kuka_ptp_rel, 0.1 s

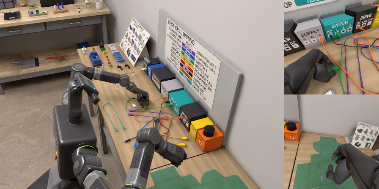R joints 152 76 -106 127 -94 91 -98, 418 -316 242, 13 22 -97, 87 -50 0, 8, tips 18 30 107, 18 64 108, 7 43 74, -10 41 66, -22 39 60. L joints 114 77 -117 100 102 -33 24, 529 342 16, 0 -45 -89, -100 1 0, 1, tips 15 -36 124, 16 -60 125, 6 -44 70, -10 -40 61, -21 -39 55. Torso joints 187. Base. Camera 16 -1017 1183, 28 76 -59, 94 -34 0

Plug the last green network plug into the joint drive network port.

L: PTP_REL {A1 -0.11, A2 0.38, A3 0.46, A4 -0.69, A5 1.21, A6 -0.61, A7 -1.62}
L: GRIP(0.0)
L: SET_middle({middle_x 0.0, middle_y -0.1, middle_z -1.0})
